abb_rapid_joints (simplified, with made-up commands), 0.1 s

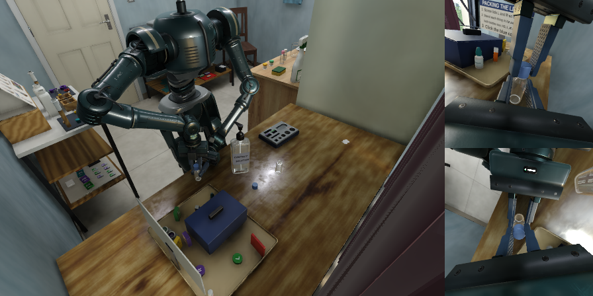R joints 75 65 -115 124 -120 64 -61, 304 -267 80, -1 -1 -100, 78 63 -1, 23. L joints 43 -8 -120 62 -85 -33 -35, 305 -269 42, 29 -95 -14, -96 -29 1, 26. Torso joints 454. Base. Camera 854 -678 744, -53 55 -65, 75 66 -5
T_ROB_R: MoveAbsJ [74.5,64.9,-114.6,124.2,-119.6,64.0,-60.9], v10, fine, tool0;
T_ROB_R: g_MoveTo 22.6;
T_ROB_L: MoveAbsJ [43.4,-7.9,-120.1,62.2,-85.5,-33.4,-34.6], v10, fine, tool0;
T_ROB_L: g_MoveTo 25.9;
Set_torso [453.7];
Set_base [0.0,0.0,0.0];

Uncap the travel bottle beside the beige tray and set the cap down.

T_ROB_R: MoveAbsJ [76.8,64.4,-117.0,124.0,-119.0,63.2,-88.9], v100, fine, tool0;
T_ROB_R: g_MoveTo 17.6;
T_ROB_L: MoveAbsJ [43.4,-8.0,-120.2,62.1,-85.5,-33.4,-34.6], v20, fine, tool0;
T_ROB_L: g_MoveTo 21.2;
